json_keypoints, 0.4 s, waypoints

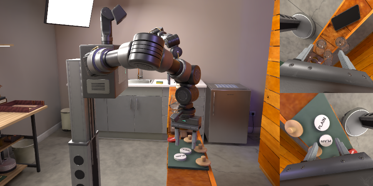R 467 -371 1046, 0 0 -100, -93 37 0, 57. L 439 311 1198, 0 0 -100, 91 41 0, 82. Base. Camera 399 -1245 1431, -13 97 -19, 99 13 -1
{"right": {"points": [467.7, -371.5, 1165.6, 502.9, -385.7, 1045.4, 431.3, -357.2, 1045.8]}, "left": {"points": [439.2, 310.9, 1317.7, 485.5, 331.5, 1197.5, 392.5, 289.6, 1197.8]}, "base": [0.0, 0.0, 0.000]}

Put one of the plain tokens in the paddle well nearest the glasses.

{"right": {"points": [469.4, -371.8, 1141.7, 501.8, -392.5, 1021.7, 437.2, -350.5, 1021.8]}, "left": {"points": [439.1, 310.7, 1317.7, 485.4, 331.3, 1197.6, 392.4, 289.4, 1197.9]}, "base": [-0.1, 0.0, 0.000]}
